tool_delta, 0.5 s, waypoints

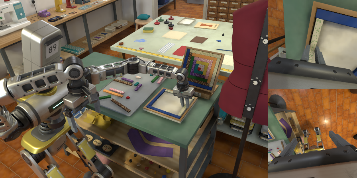R -216 558 653, 0 100 0, -56 0 -83, 110. L 231 888 1105, 13 99 -4, -82 13 56, 18. Base. Camera 927, -4 56 83, 100 8 0

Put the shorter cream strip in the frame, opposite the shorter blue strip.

L500500504500505499482 B500500500
